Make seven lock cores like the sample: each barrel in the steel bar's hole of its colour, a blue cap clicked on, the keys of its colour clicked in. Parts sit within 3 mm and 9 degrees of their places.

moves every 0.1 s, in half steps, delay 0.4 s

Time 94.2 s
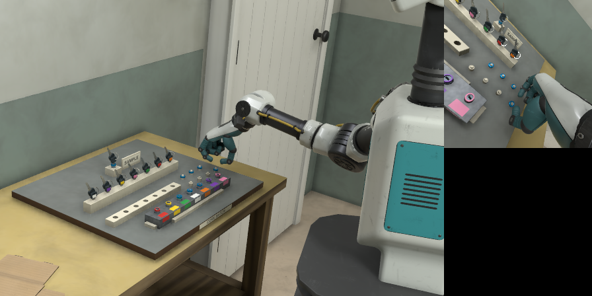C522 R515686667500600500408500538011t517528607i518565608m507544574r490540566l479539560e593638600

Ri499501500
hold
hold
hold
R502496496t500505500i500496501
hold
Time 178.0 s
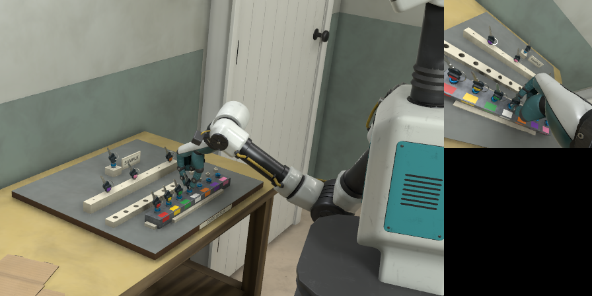C522 R497674615500600500422500562001t514536624i516558626m507545564r490543557l478541552e582662572

R502498499t501496500m500499504r500498506l500499505
Rm499498505
Rm499499504r500500504l501499504
Rm500499504
R500492497m500500502r500500502
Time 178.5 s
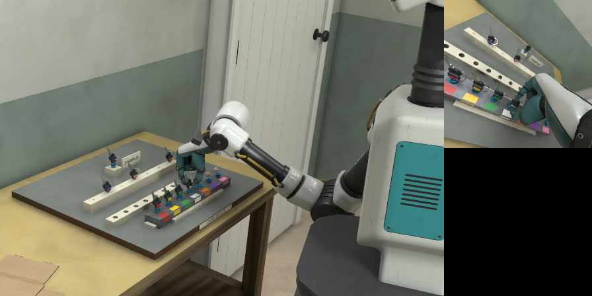C522 R497674615500600500422500562013t515528624i515566626m507544568r490540561l478540555e582662572

R500482497m500500502l500500501
R500466497m500501502r500500501
R500446497
R500438500
R499446508
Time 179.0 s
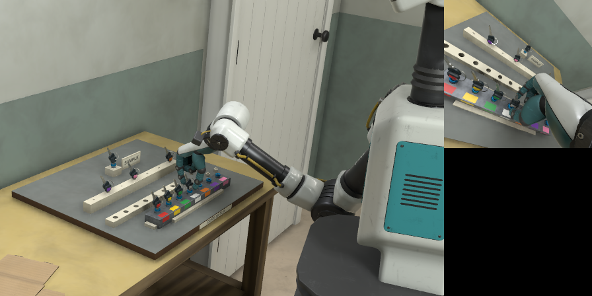C522 R497674615501600500422500562013t515527624i515567626m506543572r490540565l479539559e582661572

R490462527500498500500
R482478556500496500500
R475490581500494500500
R468496595500494500500
R466496599501494502500
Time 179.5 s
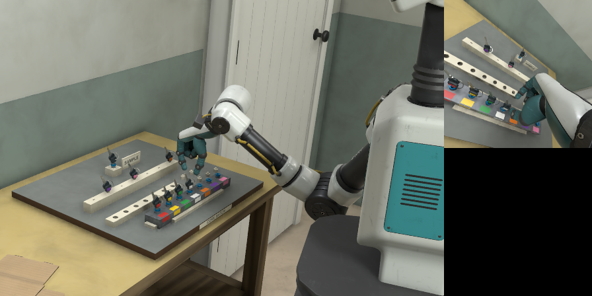C522 R497662616500600500422500562013t515527624i515567626m507543574r490540566l479539559e578657577

R466496602501494502500
R468494601501494502500
R470496597501494502500
R471500586503494500500
R477508569504494502500
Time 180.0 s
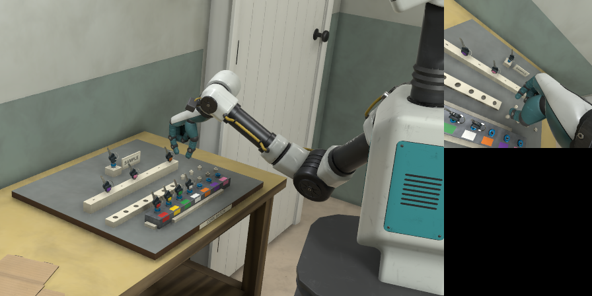C522 R488661641501600499418501558013t515527624i515567626m507543574r490540566l479539559e569645587

R484520546
R494538522
R500548503
R502552496
R502546496
